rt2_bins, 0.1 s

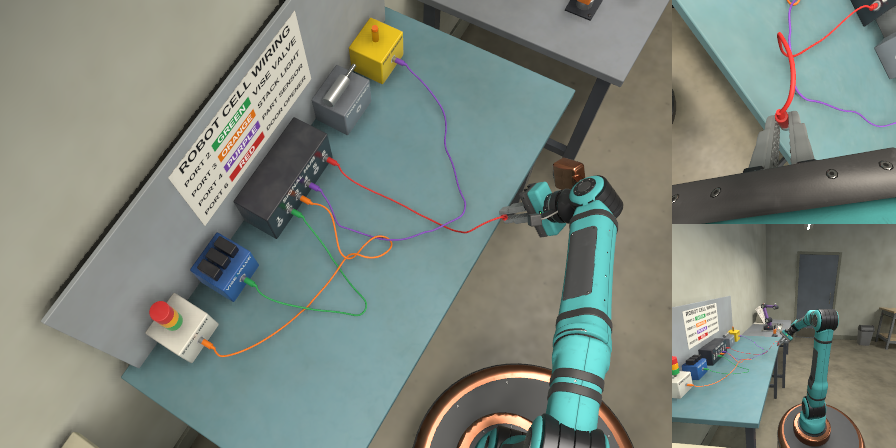R 315 -452 906, 68 15 -72, 71 -40 58, 12. Camera 236 185 2381, 26 -28 -92, -87 -48 -10

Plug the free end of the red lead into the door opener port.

0 138 124 136 117 128 139 254
